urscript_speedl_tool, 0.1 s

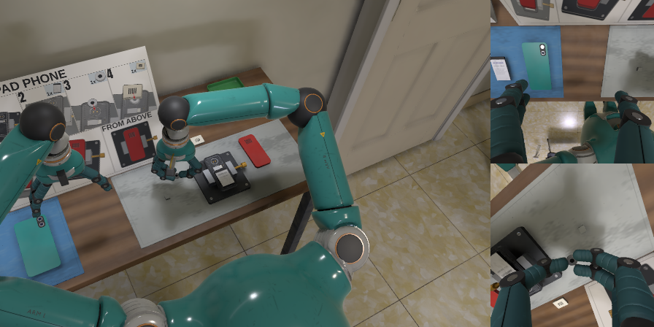R -77 950 652, -1 100 0, -100 -1 2, 6, tips 0 -14 129, 12 9 131, -12 9 131. L -283 843 510, 0 100 0, 91 0 43, 126, tips 0 75 145, 12 -74 147, -12 -74 147. Base. Camera 1001, 8 80 59, 99 -10 0

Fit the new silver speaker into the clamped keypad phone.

speedl(in_tool([-0.109, -0.186, 0.003, 0.00, 0.01, -0.88]), a=5) # right
rq_move(255) # right
set_thumb([0.000, 0.000, 0.000]) # right
set_index([0.000, 0.000, 0.000]) # right
set_middle([0.000, 0.000, 0.000]) # right
speedl(in_tool([0.000, 0.000, 0.000, 0.00, 0.00, 0.00]), a=5) # left
rq_move(0) # left
set_thumb([0.000, 0.000, 0.000]) # left
set_index([0.000, 0.000, 0.000]) # left
set_middle([0.000, 0.000, 0.000]) # left
set_base([0.000, 0.000, 0.00])
